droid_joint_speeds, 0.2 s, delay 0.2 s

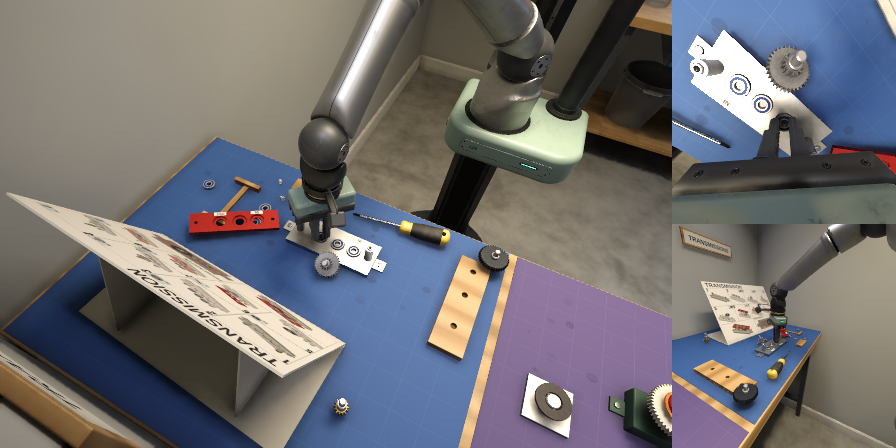R joints 41 46 27 89 -25 51 127, 576 -224 888, 0 0 -100, 75 -67 1, 12. Torso joints 522. Camera 977 -17 1496, -56 -25 -79, -45 89 5

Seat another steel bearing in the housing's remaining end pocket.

[0.10, -0.08, 0.12, -0.08, 0.29, 0.04, 0.04, 0.79, 0.001]
